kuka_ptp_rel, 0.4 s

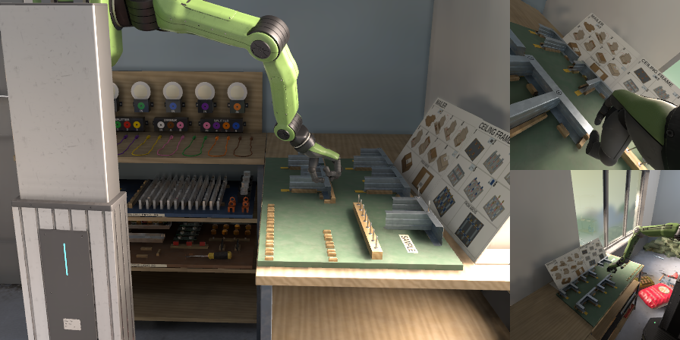R joints -58 73 86 -40 127, 191 -659 78, -2 -14 -99, 38 -92 12, 5, tips 18 33 106, 18 61 108, 6 44 74, -10 40 66. Torso joints 890. Base. Camera -1412 -634 579, 95 11 -28, 12 -99 0

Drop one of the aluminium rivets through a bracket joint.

PTP_REL {A1 0.50, A2 -0.33, A3 -0.19, A4 0.02, A5 -0.58}
SET_base({forward 37.7, left -1.1, turn_left -3.71})
